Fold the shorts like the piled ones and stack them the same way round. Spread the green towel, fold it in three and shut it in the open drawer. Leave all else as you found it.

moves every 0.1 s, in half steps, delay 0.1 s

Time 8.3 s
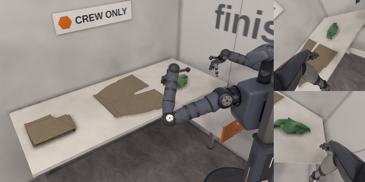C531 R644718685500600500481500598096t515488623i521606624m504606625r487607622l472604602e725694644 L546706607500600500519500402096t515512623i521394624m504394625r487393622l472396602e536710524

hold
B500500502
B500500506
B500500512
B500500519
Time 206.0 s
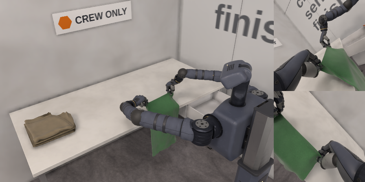C531 R554743646507600494428509569000t516548621i520560626m503557625r488552622l472554609e648696616 L504743612539578549451562439000t517451621i520442625m503446625r487450622l472447609e493691507

B501500500
B506500500
B515500500
B524500500
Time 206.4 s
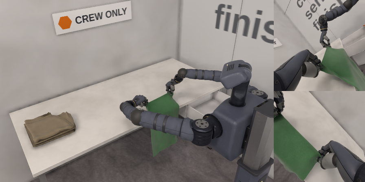C531 R554743647507600494428509569000t516548621i520560626m503557625r488552622l472554609e647696617 L503743613539578549451562439000t517451621i520442625m503446625r487450622l472447609e492691508

B533500500
B541500500
B549500500
B555500500
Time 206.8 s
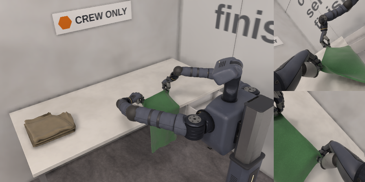C531 R546743658507600494428509569000t516548621i520560626m503558625r488552622l472554609e639696628 L495743624539578549451562439000t517451621i520442625m503446625r487450622l472447609e484691519

B560500500
B563500500
B566500499
B567500499
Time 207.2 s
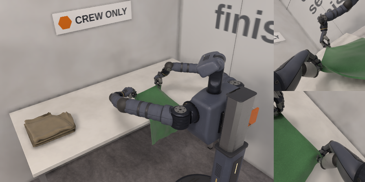C531 R533743677507600494428509569000t516548621i520560626m503557625r488552622l472554609e625696650 L483743643539578549451562439000t517451621i520442625m503446625r487450622l472447609e470691541

B566500500
B565500500
B562500500
B557500500
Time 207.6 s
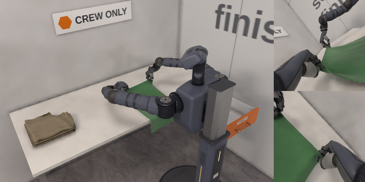C531 R515743704507600494428509569000t516548621i520560626m503557625r488552622l472554609e609696674 L465743670539578548451562439000t517451621i520442625m503446625r487450622l472447609e453691565

B552500500
B546500499
B538500500
B530500500
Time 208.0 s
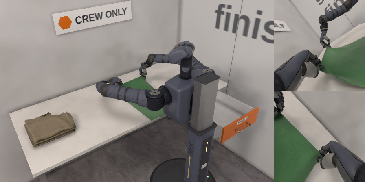C531 R502743723507600494429509569000t516548621i520560626m503557625r488552622l472554609e596696693 L451743690539578548451562439000t517451621i520442625m503446625r487450622l472447609e440691584

B521500500
B511500500
hold
hold
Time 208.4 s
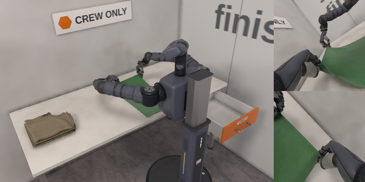C531 R496744732507600494429509569000t516548621i520560626m503557625r488552622l472554609e590696701 L446744698539578548451562439000t517451621i520442625m503446625r487450622l472447609e435691593

hold
hold
hold
R500500500 L500500500500500500500
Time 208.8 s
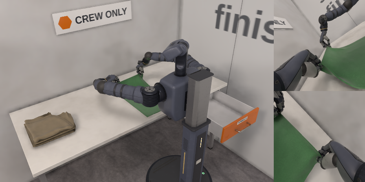C531 R497743731507600494428509569000t516548621i520560626m503557625r488552622l472554609e590696701 L446743697539578549451562439000t517451621i520442625m503446625r487450622l472447609e435691592

hold
R498504504498500498500 L498504502
R493516511496502497500 L493514509498500502500
R490526515493504495500 L490524513496500502500
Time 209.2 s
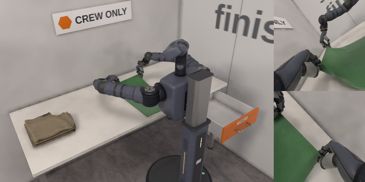C531 R497743731507600493428510569000t516548621i520560626m503557625r488552622l472554609e590696701 L446743698539578549451562439000t517451621i520442625m503446625r487450622l472447609e435692593

R492528517493504495500 L490526513496498502500
R494526515495504495500 L491524511496498502500
R495526513496504497500 L493524507
R495528511498502496500 L493526507498498502500
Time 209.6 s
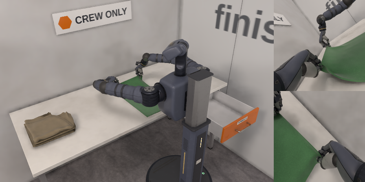C531 R495749734511599489431516571000t516548621i520560626m503557625r488552622l472554609e584698699 L444749701538580546450560437000t517451621i520442625m503446625r487450622l472447609e438695598

R495530511 L493526507
R497530508 L493526507
R499530508 L493526505
R501524506 L496520502
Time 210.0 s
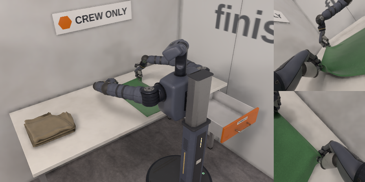C531 R493756736513598487432518571000t516548621i520560626m503557625r488552622l472554609e580701698 L443755702537581546450559436000t517451621i520442625m503446625r487450622l472447609e441700602

hold
hold
hold
R502498504
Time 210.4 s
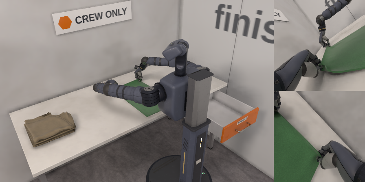C531 R493759737512598487432518571000t516548621i520560626m503557625r488552622l472554609e579702698 L443758703537581546450559436000t517451621i520442625m503446625r487450622l472447609e442703603

R501498506t504526484i500476489m501490495r500501500l500501500 L496496498t503474484i500522490m501509495r500499500l500499500
Rt501509496i500486495m501495498r500504500l500504500 Lt500491496i500512496m501503498r500495500l500496500
R500496504t500490503i502497499m501501500r500508500l500507500 Lt498510502i501501499m501497499r500491500l499492500
Rt500483503i502502499m501505500r500509500l501507500 L498496496t498516504i502498500m501495500r500491500l500493500
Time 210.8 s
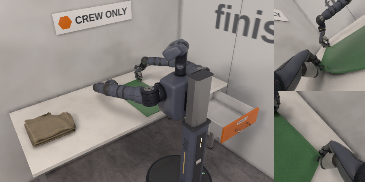C531 R493759737512598487432518571000t515548621i519560626m503558625r488553622l472555609e579702698 L442757703537581546450559436000t516451621i519442626m503444625r487449622l472446609e442703603

R500496504t499484503i501500499m500503500r500505500l501505500 Lt498516503i502500499l500494500
R500496504t499485502i501506500m500506501r500506500l500507500 L500496498t499514502i501496500m500496500r500495500l501495500
R498498502t500494501i500504500m500504500 Lt500506500m500497500l501496500
R498498502t500496500i500506500m500505500r500506500l500506500 Li500496500m500497500r500496500l500496500
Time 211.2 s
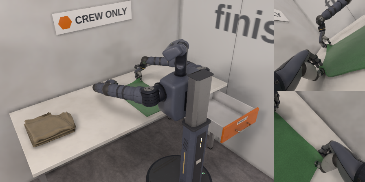C531 R493758738512598487432518571017t515530624i521562625m504562625r488562622l473563609e579702698 L442757702536581546450559436014t515468624i521440625m504439625r487439622l472438609e442702602

R498498502i500503500 L500498498t500502500i500496500m500496500r500496500l500496500
R498498502t500496500i500505500m500505500r500505500l500505500
R500498502t500497500 L500498498l500498500
L500498498
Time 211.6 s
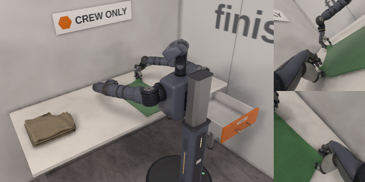C531 R493758739512598487432518571027t515526624i521568625m504568625r488568622l472570609e578702697 L442757702536581546450559436022t515472624i521435625m504435625r487434621l472433609e441702602

hold
hold
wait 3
R498500498
hold
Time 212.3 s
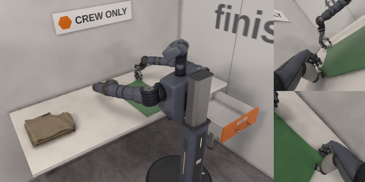C531 R493758739512598487432518571031t515524624i521570625m504570625r488571622l472572609e578702697 L442756702536581546450559436023t515472624i521434625m504434625r487434622l472432609e441702602

hold
hold
R501490506t500498500i500502500m500502500r500502500l500502500 L489498489t500502500i500498500m500498500r500498500l500498500
R499480512t500496500i500504500m500504500r500504500l500504500 L477496477t500503500i500496500m500497500r500496500l500496500
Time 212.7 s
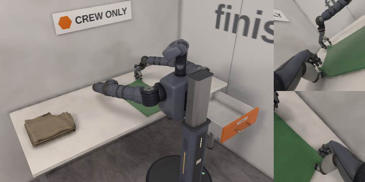C531 R493758739513598487432518571031t515524624i521570625m504570625r488571622l472572609e578702697 L441756701537581546450559436024t515472624i521434625m504434625r487434622l472432609e441702602

R497474512t500496500l500504500 L475492475m500497500
R497476508t500496500i500503500m500503500r500503500l500503500 L479490478t501503500i500497500m500497500r500497500l500497500
R501474506502502502500i500502500l500502500 L486486488496496502500
R502474504502504504500 L493484493493488505500t500503500i500498500m500498500r500498500l500498500
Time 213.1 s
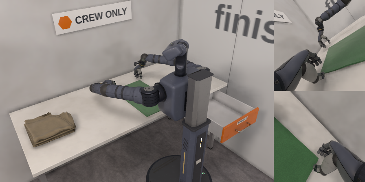C531 R492753741512598487432518571040t515519624i521574625m504575625r487575622l472577609e576700697 L436755696536581546450559436031t515476624i521430625m504430625r487430622l472428609e439701598

R502474500505504505500e517484506 L499478494491484505500t500502500
R502472496507504505500t500499500i500501500m500501500r500501500l500501500 L501474494489480505500t500503500i500498500m500498500r500498500l500497500
R502470498507506505500 L500468496489478507500t500502500l500498500
R502472498505506505500 L502464498489480507500t500502500i500498500m500497500r500498500l500498500
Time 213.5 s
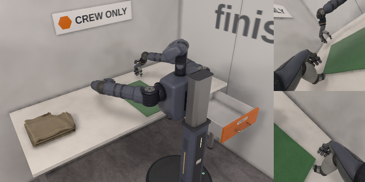C531 R492746741508599491434512574042t515518624i521576625m504575625r487576622l472578609e579697698 L436750695527586544457551425036t515479624i521428625m504428625r487427622l472425609e434691591

R502472496504504503500 L502460500487480508500m500498500
R502472496504504503500 L502460500489480505500t500501500
R500482496 L502474500494488503500
R500494498 L500492500498496502500
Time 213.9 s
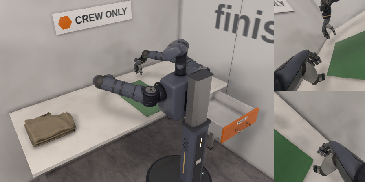C531 R492741741505600494436507577043t514518624i521576625m504576625r487576622l472578609e582694699 L436742695516590540467543416039t515480624i522426625m504426625r487426622l472424609e433679587

R498500500500500500500 L500500500
hold
hold
hold
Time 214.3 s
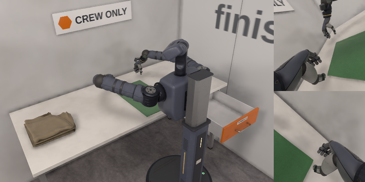C531 R492740741505600495436507577043t514518624i521576625m504576625r487576622l472578609e582694699 L435742695515591540467542416039t515480624i522426625m504426625r487426622l472424609e433677586

hold
L500500502
L504496514504498500500
L510486531508494501500
